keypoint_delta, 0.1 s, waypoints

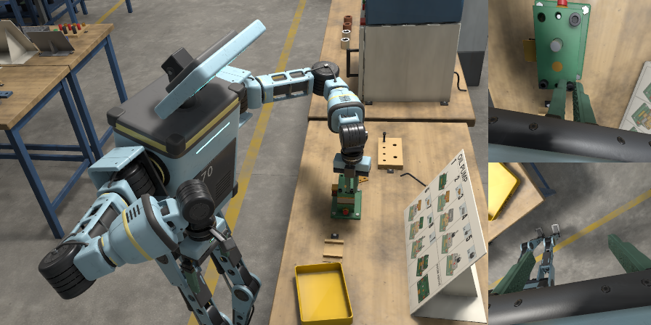R -180 875 795, 0 100 0, -53 0 -85, 110. L 231 1083 1285, 1 100 -1, 93 -1 -36, 12. Base. Camera 1196, -7 59 81, 99 11 0

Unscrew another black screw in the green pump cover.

R500500501501500498501500499 L500501500510499497492499505 B500500500
